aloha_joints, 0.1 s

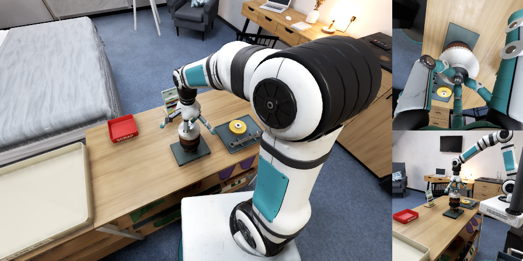R joints -22 10 116 0 54 36, 477 169 231, -1 0 -100, 97 -25 0, 26, tips 0 -21 132, 113 -36 129, 12 17 133, -12 17 133, -113 -37 129. Torso joints 724. Base. Head -5 54. Camera 15 181 821, 59 -6 -81, -9 -100 0
[-0.383, 0.178, 2.028, 0.000, 0.940, 0.631, 0.16, 0.000, -0.021, 0.132, 0.113, -0.036, 0.129, 0.012, 0.017, 0.133, -0.012, 0.017, 0.133, -0.113, -0.037, 0.129, 0.724, 0.000, 0.000, 0.000, -0.093, 0.940]

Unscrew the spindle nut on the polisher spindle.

[-0.381, 0.179, 2.027, 0.003, 0.942, 1.080, 0.16, 0.000, -0.021, 0.132, 0.113, -0.036, 0.129, 0.012, 0.017, 0.133, -0.012, 0.018, 0.132, -0.113, -0.037, 0.129, 0.724, 0.000, 0.000, 0.000, -0.091, 0.940]
